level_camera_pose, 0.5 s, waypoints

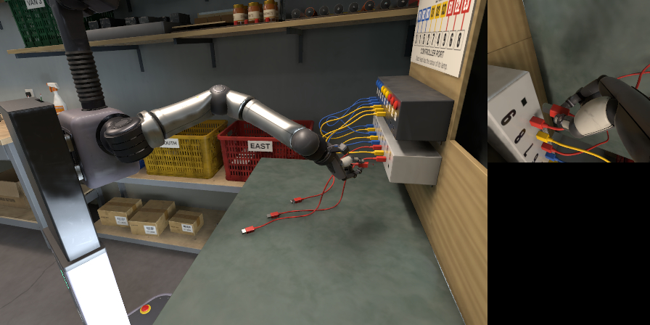R 310 338 731, 94 0 35, 0 100 0, 1, tips 12 31 103, 13 50 105, 6 38 53, -9 36 46. Base. Camera 521, -3 39 92, 100 7 0
R577585433594500535500600500001t500500500i500500500m500500500r500500500 B500500500

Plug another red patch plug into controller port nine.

R583585434594500535500600500000t502508497i502490496
